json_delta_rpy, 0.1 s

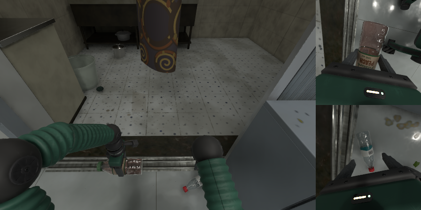R 487 -264 135, 0 0 -100, -88 -47 0, 96. L 432 179 374, 0 0 -100, -100 -1 0, 69. Base. Camera 116 2 1067, 74 1 -67, 2 -100 0

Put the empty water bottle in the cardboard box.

{"right": {"position": {"x": 0.1, "y": -1.0, "z": -14.4}}, "left": {"grip": 0.61}}
